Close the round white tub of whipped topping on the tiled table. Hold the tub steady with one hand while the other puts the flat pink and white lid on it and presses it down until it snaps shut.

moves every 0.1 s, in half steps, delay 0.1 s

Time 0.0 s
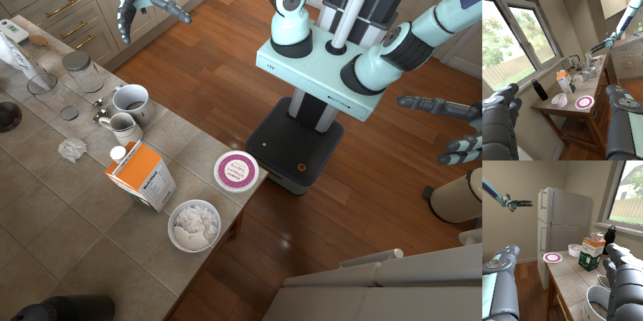C563 R445621418548507413413495451152t500408677i515590678m485590678e480563499 L599603327400508501504538592152t500592677i515409678m485409678e669546398

hold
R508504488503500503500 L488510495502498499500
R522512470507500505500 L470524487505498496500
R536520450512500508500 L449538478508496493500
R546526437516500512500 L435546471509494492500
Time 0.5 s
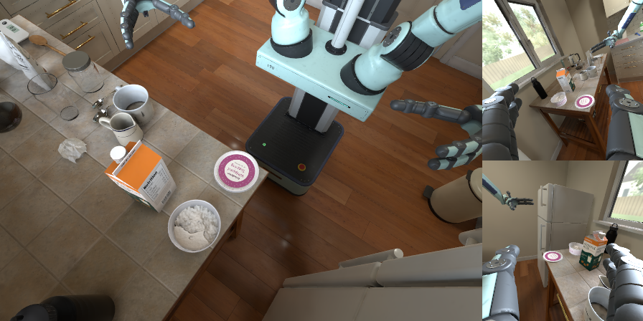C563 R449623412548513413413494451152t500408677i515590678m485590678e482560497 L593608324401510500504535594152t500592677i515409678m485409678e667546394

R550530430517500514500 L426552469511494491500
R553530427517500514500 L421558468511494491500
R556532425520500514500 L420558466511494491500
R556532425520500514500 L420558466512492489500
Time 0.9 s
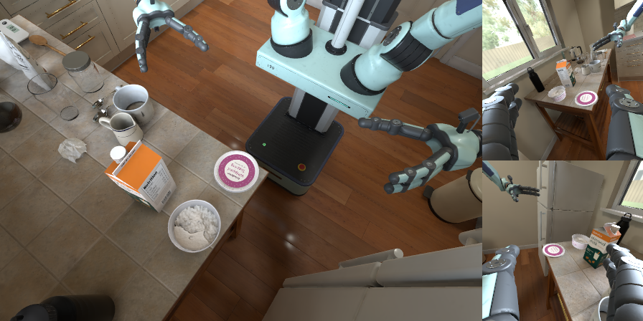C563 R462631394546531417414492449152t500408677i515590678m485590678e488556492 L574621316402517498502526597152t500592677i515409678m485409678e659549383

R556530425519500515500 L420558466512492489500
R555530423519500515500 L419558467511492491500
R556532422520500517500 L420560466511492491500
R556532425520500517500 L420560466512492489500
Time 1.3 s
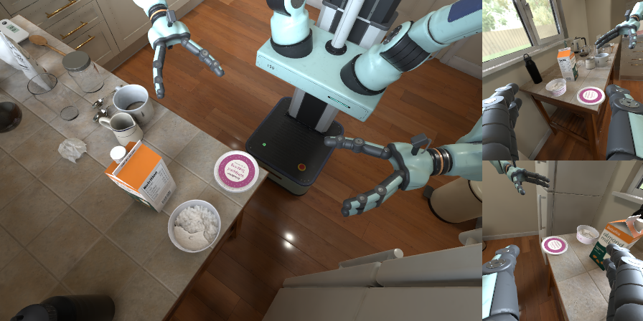C563 R473638379543545422415490447152t500408677i515590678m485590678e491554486 L559633310403524495499518598152t500592677i515409678m485409678e648554372

R556532425520500514500 L420558466511492488500
R556534425520500514500 L420558466509492489500
R553538424519500515500 L419558465511492491500
R555540426519500515500 L420558463511492491500
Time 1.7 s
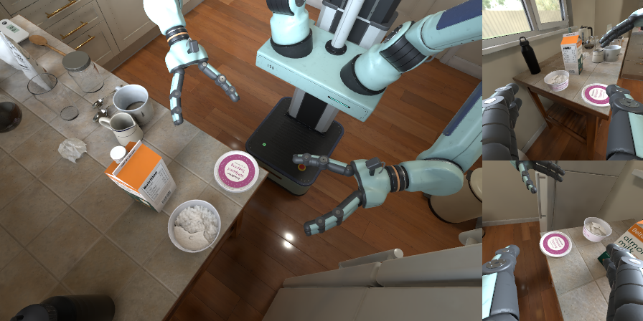C563 R485646363538561430417489446152t500408677i515590678m485590678e494553476 L541646303405531493496510599152t500592677i515409678m485409678e635560363

R553546427519500515500 L420558463511492491500e423536469
R550550430519500515500 L419558465512492489500
R549554434517500514500 L419558465511492491500
R547556438517500514500 L422556465508494493500
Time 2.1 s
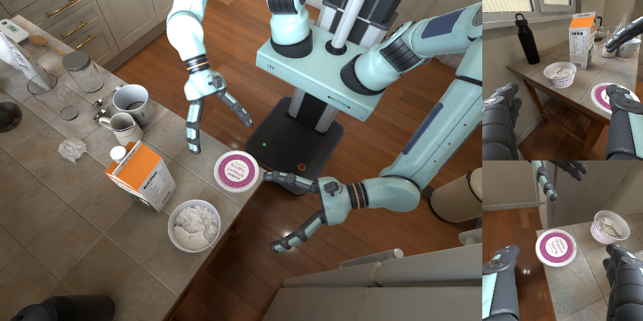C563 R496657348531573440418488443152t500408677i515590678m485590678e498556459 L524659295408539492492502600152t500592677i515409678m485409678e618569356

R539556447516500515500 L431550467503496495500
R531550457513500512500 L441542472
R522534473509502508500 L460528482
R508514491 L483512493
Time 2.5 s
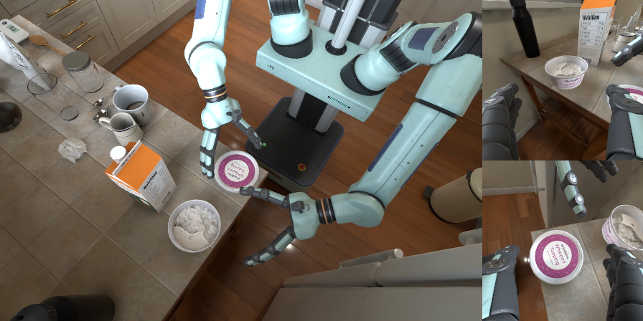C563 R503668338525582448419488442152t500408677i515590678m485590678e505559444 L511669289409541492491500600152t500592677i515409678m485409678e608579351

hold
hold
R502504499 L494502500500500503500
R507524496 L480514499501502510500t500499500i500501500m500501500
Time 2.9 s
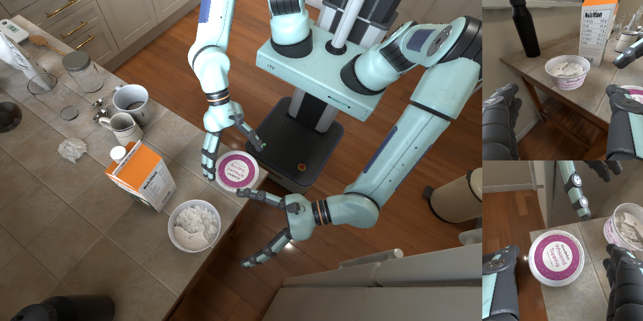C563 R503669338524582448419487443152t500408677i515590678m485590678e505559443 L510669289408539491491500600152t500592677i515409678m485409678e607580351

R513544497 L465526499500506518500t500496501i500503501m500503501
R512552495 L449532499498508525500t500499500i500501500m500501500
R506548498 L441532499498508528500t500497500i500504500m500504500
R503534500 L439530500498506525500t500496500i500504500m500504500
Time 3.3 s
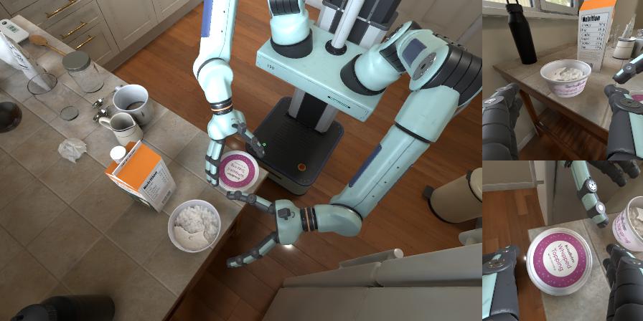C563 R505680337524582448419487442152t500408677i515590678m485590678e502563439 L499675289403522497497500600152t500588677i515413679m485413679e604594343

R500522500 L436526500498506523500t500496500i500504500m500504500
R500514500 L436518500499504514500t500497500i500504500m500504500
R500510500t500502500i500499500m500499500 L438512499500500506500t500501500i500499500m500499500
Rt500505500i500495500m500495500 L448504501t500498500i500501500m500501500
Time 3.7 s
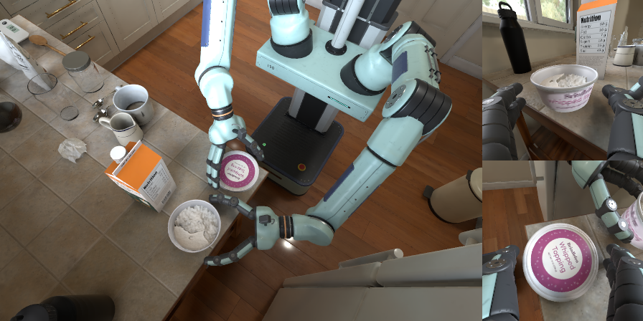C563 R505683337524582448419487442152t500410677i515589678m485589678e500565438 L485679289401514499499500600147t500586677i515416679m485416679e597609340

Rt500508500i500492500m500492500 L460504503t500500499
R500500500t500510500i500490500m500490500 L479500500i500499500m500499500
Rt500510500i500490500m500490500 Lt500497500i500502500m500502500
Rt500506500i500501500m500497500 L500500500t500499500i500500499m500500499
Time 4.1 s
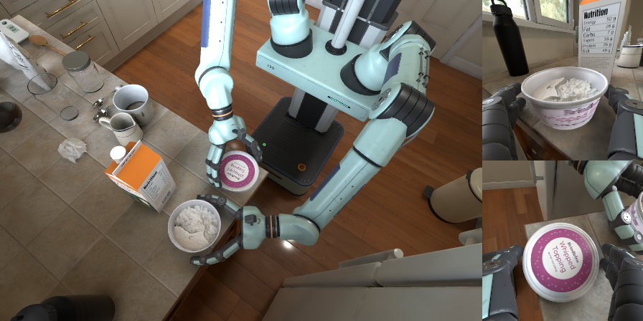C563 R505683337524582448419487443138t500419677i515578679m485582678e500565438 L481679289401514499499500600145t500584677i515416679m485416679e593611341

Rt500499501i500501500m500497501 Lt500499501i500500499m500500499
Rm500497502 Lt500497501i500501500m500501500
Rt500501501i500497500m500494502 Lt500498500i500503500m500503500
Rm500495501 Lt500495499i500506500m500506500
Lt500493499i500509500m500509500
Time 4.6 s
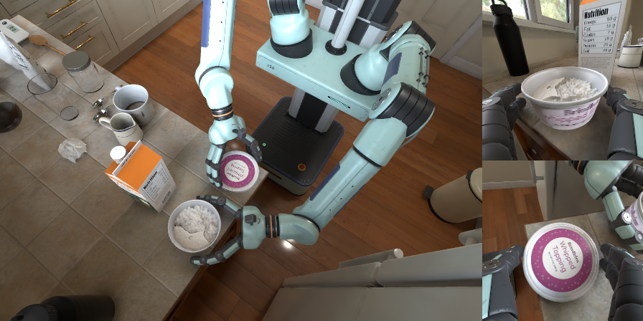C563 R505682337524582448419487443139t500418677i515578679m485582678e500565438 L481679289401514499499500600139t500581677i515420678m485420678e593611341

Rt500502500i500499500m500495501 Lt500491500i500510500m500510500
Rt500503500 Lt500492500i500510500m500510500
Ri500499500 Lt500506500i500511500m500511500
Rm500494501 Lt500504500i500501500m500499500
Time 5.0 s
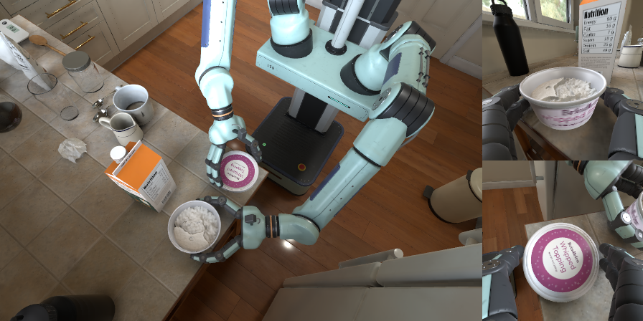C563 R505683337524582448419487443138t500419677i515577679m485582678e500565438 L481679289401514499499500600121t500573677i515429678m485432678e593611341

Ri500499500 Lt500500501m500498501
Rt500503501m500493501 Lt500497501i500499501
Lt500493501i500505501m500504500
Lt500494500
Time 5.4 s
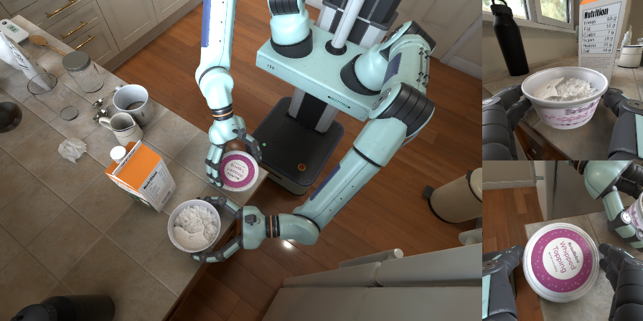C563 R505683337524582448419487443137t500419677i515576679m485581677e500565438 L481679289401514499499500600123t500576677i515430678m485431679e593611341

Li500505500
Li500506500
R500498500
R497482497
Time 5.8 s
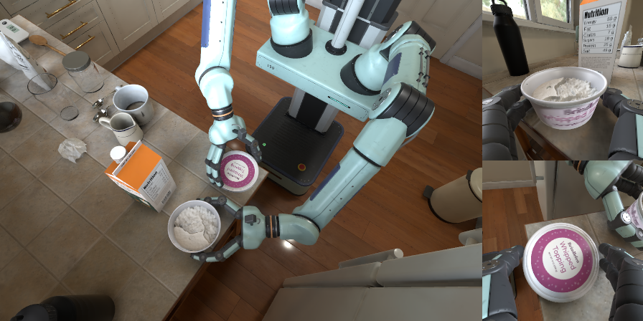C563 R505682337524582448419487442137t500419677i515576679m485581677e500565438 L481679289401514499499500600119t500574677i515431678m485435678e593611341

R494462490
R490440482
R487426476500502500500e538476504
R481422466500512500500
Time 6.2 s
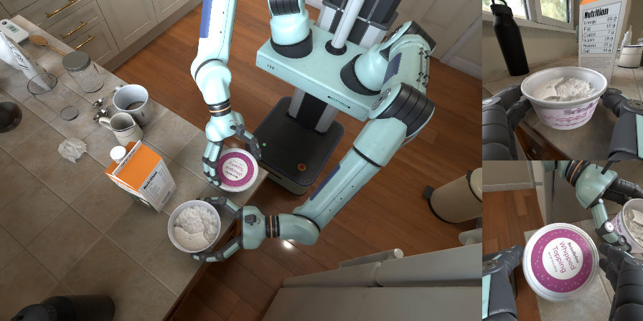C563 R503671334524582448419487443137t500419677i515576679m485581677e506561439 L481679289401514499499500600119t500574677i515431678m485435678e593611341

R476428454500524500500
R467450438500528503500
R458474425500530503500
R455492417498530501500
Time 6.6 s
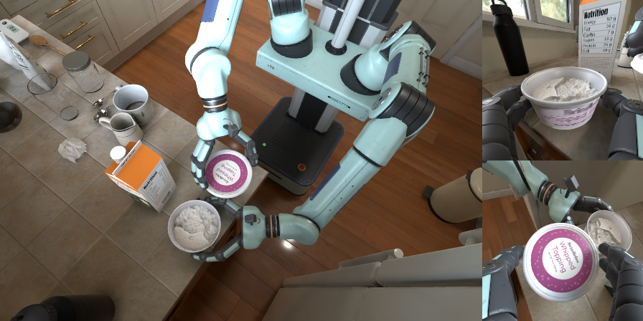C563 R494659319511582444408487462137t500419677i515576679m485581677e515561433 L481679289401514499499500600119t500574677i515431678m485435678e593611341

R453500416498530501500
R453504416498530501500
R455506417498530501500
R457512423498528501500
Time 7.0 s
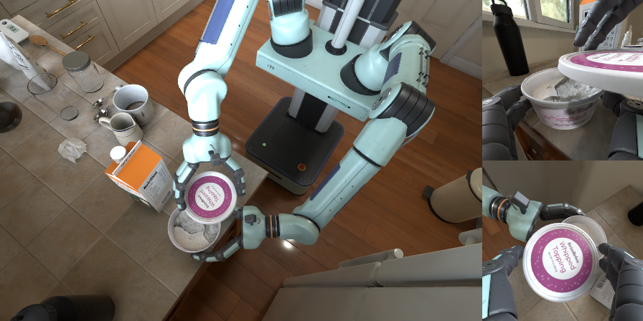C563 R484660301499582443402487483137t500419677i515576679m485581677e521573418 L481679289401514499499500600119t500574677i515431678m485435678e593611341

R461518431497524503500
R468522445497514503500
R477520462
R486514481
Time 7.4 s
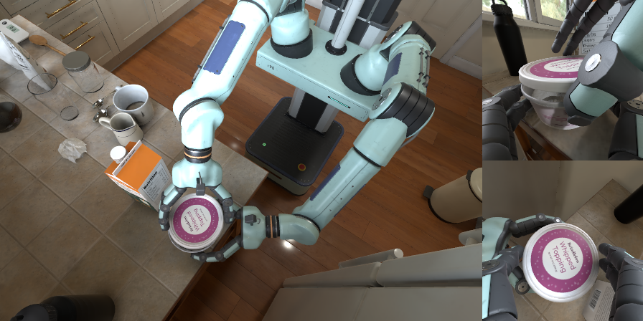C563 R478663291493582443401486492137t500419677i515576679m485581677e522586407 L481679289401514499499500600119t500574677i515431678m485435678e593611341

hold
hold
hold
R501506502
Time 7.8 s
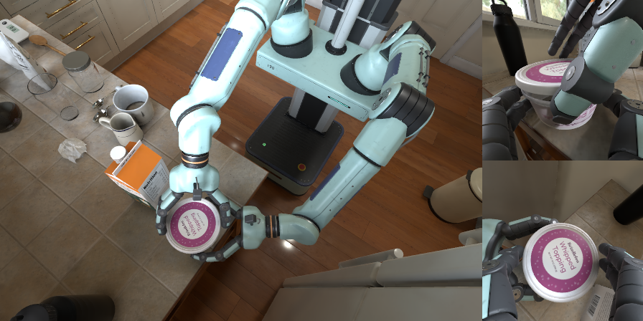C563 R477664290493581442401486492137t500419677i515576679m485581677e521587407 L481679289401514499499500600119t500574677i515431678m485435678e593611341

R504512502
R504514502
R501512502
R498512501
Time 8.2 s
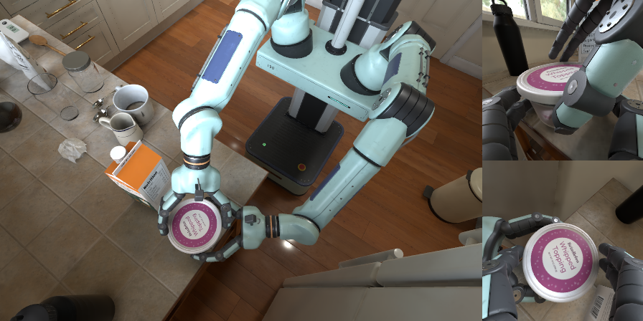C563 R478667290493581442401486492137t500419677i515576679m485581677e522588407 L481679289401514499499500600119t500574677i515431678m485435678e593611341

R498512501t500503500i500499500m500495501
Rt500501500i500499500m500498500
Rt500499500i500501500m500501500
hold
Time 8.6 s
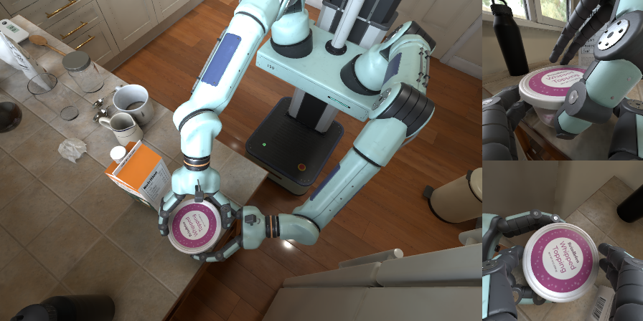C563 R478669290493581442401486492139t500418677i515576679m485582677e521588407 L481679289401514499499500600119t500574677i515431678m485435678e593611341

Rt500499500i500502500m500501500
Rt500499500i500502500m500501500
Rt500497500i500504500m500503500
Rt500495500i500507500m500504501
Rt500497500i500507500
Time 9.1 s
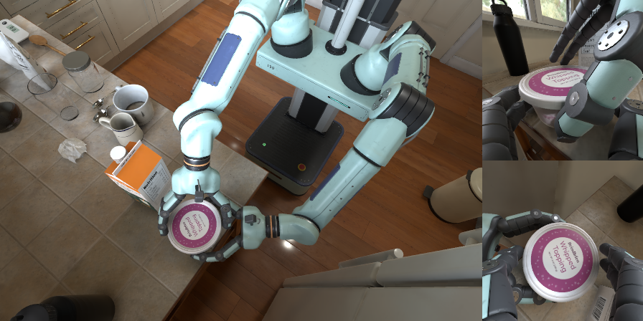C563 R478669290493581442401486492147t500414677i515581679m485586677e521588407 L481679289401514499499500600119t500574677i515431678m485435678e593611341

Rm500500501
hold
R500490500500500494500
R499478498501498492500t500503500m500497500
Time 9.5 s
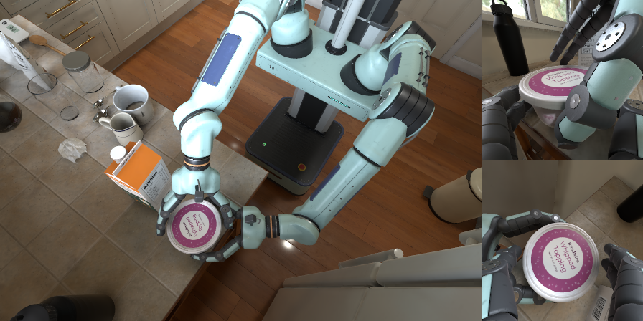C563 R478667290495582443401488492150t500413677i515586679m485586678e521588407 L481679289401514499499500600119t500574677i515431678m485435678e593611341

R494474500501498489500t500502500i500499499m500498500
R494478500501498489500t500504501i500498500m500497501
R497488500t500501500i500500499m500498500
R500496500i500498500
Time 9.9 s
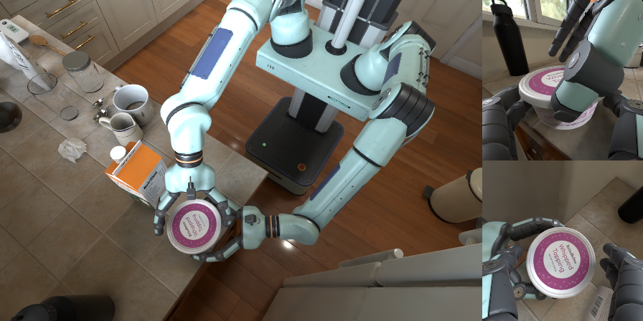C563 R477663290501582443401494490144t500417677i515584678m485583678e517589407 L481679289401514499499500600119t500574677i515431678m485435678e593611341

Rt500501501i500498501m500498501
Rt500499500i500499500m500499500
Rt500503500i500496500m500496500
Rt500507499i500493499m500493499
Rt500510500i500491500m500491500
Rt500509500i500490500m500490500
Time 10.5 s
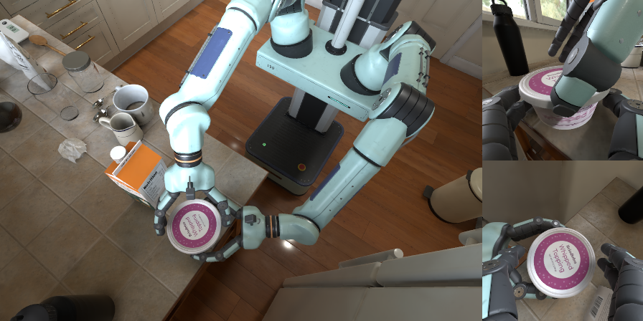C563 R477663290501582443401494490132t500422677i515577678m485576678e517589407 L481679289401514499499500600119t500574677i515431678m485435678e593611341

Rt500507500i500489500m500490500
Rt500506500i500495500m500496500
Rt500506500i500496500m500496500
Rt500497500
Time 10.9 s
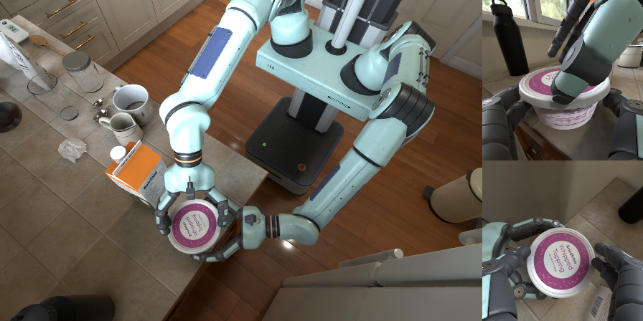C563 R477663290501582443401494490113t500431677i515567678m485567678e517589407 L481679289401514499499500600119t500574677i515431678m485435678e593611341

Rt500498500i500496500m500495500
Rt500499500i500498500m500499500
Rt500504499
Rt500504500i500498500m500499500
Rt500501500i500501500m500501500
Rt500501500i500501500
Ri500501500
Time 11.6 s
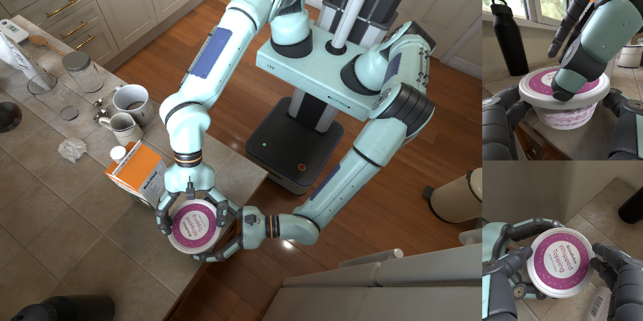C563 R477663290501582443401494490108t500434677i515564678m485564678e517589407 L481679289401514499499500600119t500574677i515431678m485435678e593611341

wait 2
R498504501
R497512500
R499518498
R500520500
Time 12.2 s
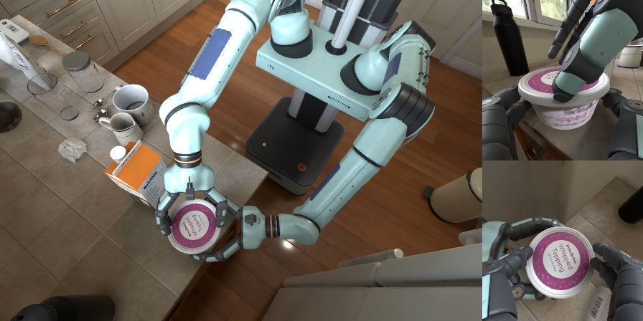C563 R477664290500582442401493490108t500434677i515564678m485564678e517590407 L481679289401514499499500600119t500574677i515431678m485435678e593611341

R500526500
R500530500
R500534500
R497538500
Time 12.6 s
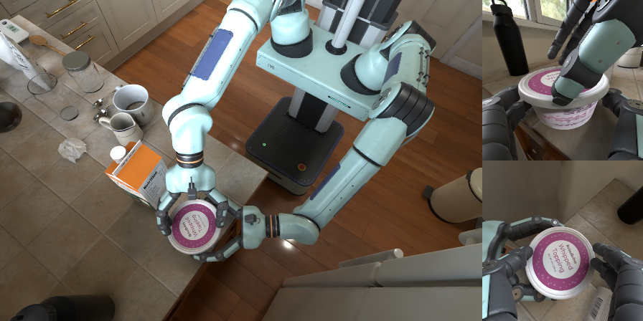C563 R477665290499581442401491490108t500434677i515564678m485565677e517589407 L481679289401514499499500600119t500574677i515430678m485435678e593611341

R497540500
R497542500
R497544500503500492500m500500502
hold
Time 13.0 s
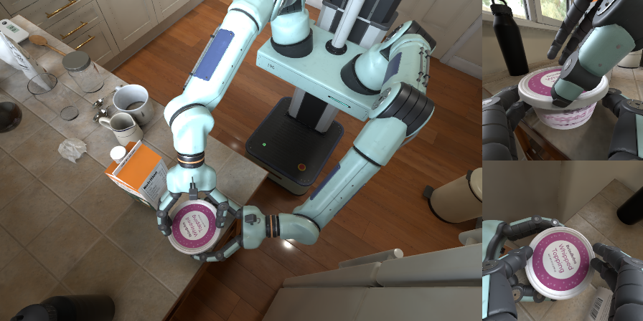C563 R477665290498581441401491490108t500434676i515564678m485565677e518589407 L481679289401514499499500600119t500574677i515430678m485434678e593611341

hold
L497504497500500500500
Rm500500503
hold
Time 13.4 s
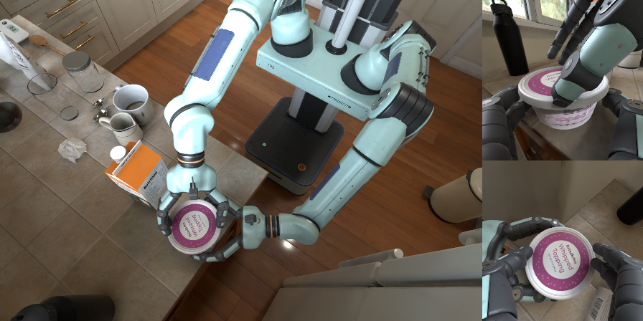C563 R477665290498581441401490490108t500434676i515564678m485565678e518589407 L481679289401514499499499600119t500574677i515430678m485434678e593612341

hold
R497544500 L497504497
hold
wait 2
R498520501 Lt500498501i500504501m500501500
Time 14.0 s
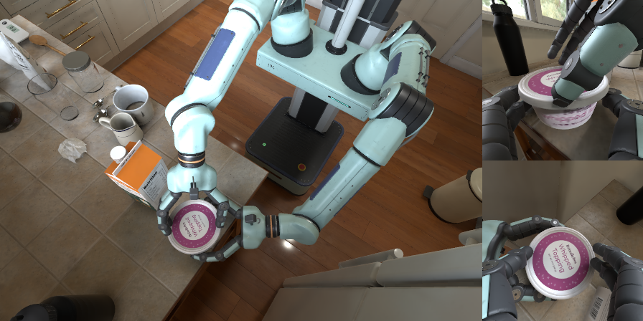C563 R477665290498581441401490490108t500434676i515564678m485565678e518589407 L481679289401514499499499600119t500574677i515430678m485434678e593612341

R501494507t500498501i500502500m500502502 Lt500499500i500501500
R510464521502504490500t500496501i500503500m500504501 Lt500500499i500499500m500499500
R523436538501510492500t500497500m500503500 L500500500500500500500t500501500i500498500
R537430555499516493500t500495500i500505500m500504499 Li500498500m500498500
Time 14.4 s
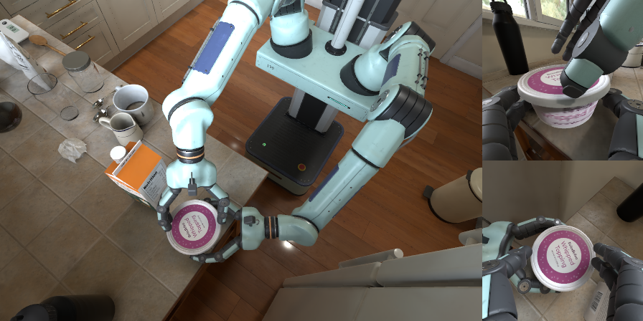C563 R480656296498582442400495495114t500431677i515567678m485568680e520581411 L480680289401514499499499600121t500575676i515429678m485434678e593612341

R545448567502520493500t500498499i500503500m500501498 Lt500502500i500498500m500498500
R547458573503522492500t500495500i500505500m500504499 L500500500t500503500i500496500m500496500
R550460576503524492500t500499500i500501500m500501499 Lt500506500i500494500m500490500
R549462571503524495500t500496500i500504500m500504500 Lt500507500i500492500m500487500
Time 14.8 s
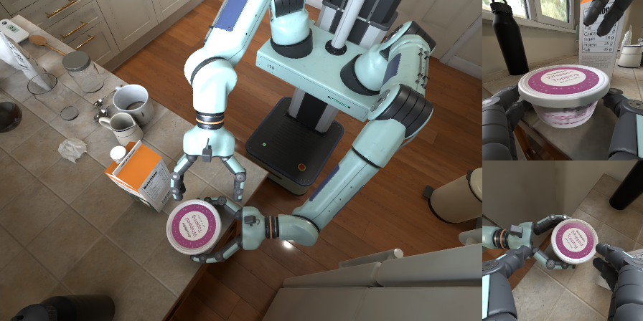C563 R489647309494582443401500510122t500427677i515571678m485571678e532563424 L481680289401514499499499600129t500579677i515425678m485429679e593612341

R545464567503522495500t500500499i500501500m500501500 L502500499t500508500i500490500m500487499
R536470554503518495500t500496500i500504500m500504500 L516498500t500510500i500490500m500489499
R528478542503514497500t500494500i500507500m500506500 L531494502497500500500t500505501i500493501m500492500
R515488524t500490500i500510500m500509500 L549492502i500494500m500493500
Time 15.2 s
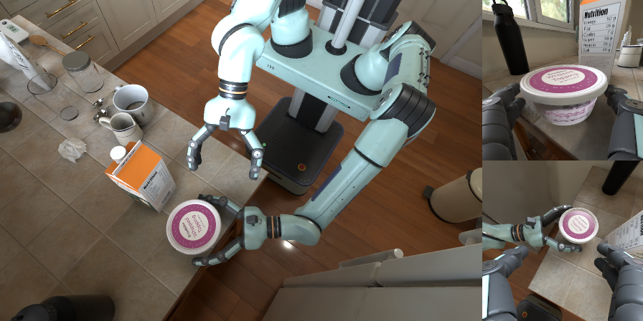C563 R497641322489583445403503524130t500423677i515575679m485575678e543554435 L484679289401514499499500600152t500590677i515413678m485413678e595610340

R507496508t500490500i500511500m500511500 L565494502500500500500t500502500
Rt500492501i500510500m500511500 L572490504502498493500
Rt500493501i500508500m500508500 L572484506501496486500
Rt500495500i500504500 L563474509502492477500
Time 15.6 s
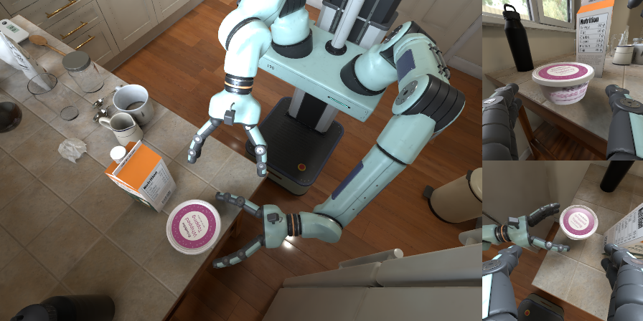C563 R498641322489583446403503524152t500411677i515589678m485589678e544554435 L499676290402519496496500600152t500592677i515409678m485410678e605599340

L553472512503490470500
L544468514504488468500
L543466513505488466500
L540464513504488468500
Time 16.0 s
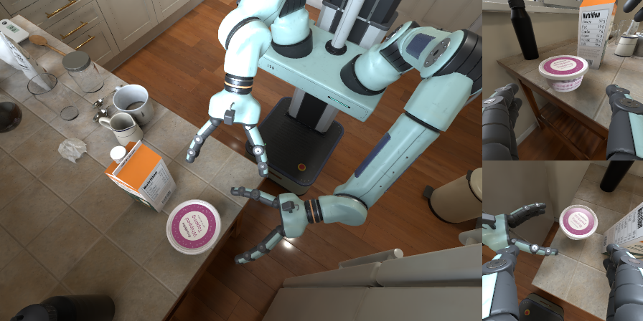C563 R498640322489583446403503524152t500408677i515591678m485590678e544554435 L511670292410543488486499599152t500592677i515409678m485410678e609579351

L535466510503488470500
L521478506501492480500
hold
L500502500500500497500
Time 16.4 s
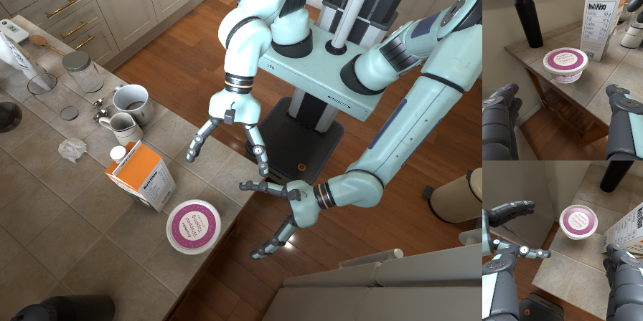C563 R498640322489583446403503524152t500408677i515591678m485590678e544554435 L515666293416553484481500598152t500592677i515409678m485410678e610569359

R500500500
hold
hold
hold
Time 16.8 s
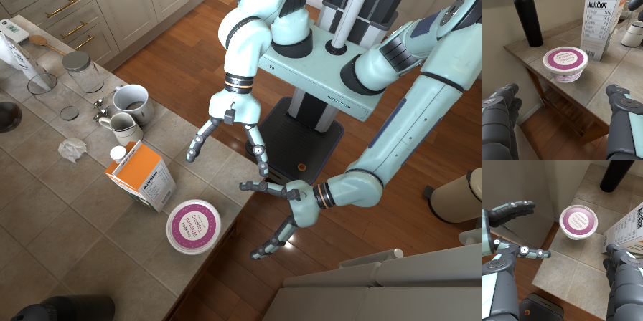C563 R498640323489583446403503524152t500408677i515591678m485590678e544554435 L515666293417553484482500598152t500592677i515409678m485410678e609569359

hold
hold
hold
hold
